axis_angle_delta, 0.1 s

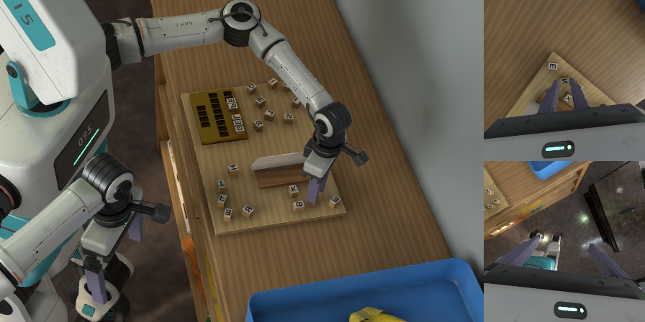R 316 -197 310, 0 0 -100, 0 -100 0, 128. L 566 293 58, 0 0 -100, -13 -99 0, 29. Base. Camera 706 -800 1507, -18 60 -78, 93 37 7

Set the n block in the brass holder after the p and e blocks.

left position: -0.1 0.0 -0.4
base: 0.0 0.0 0.0
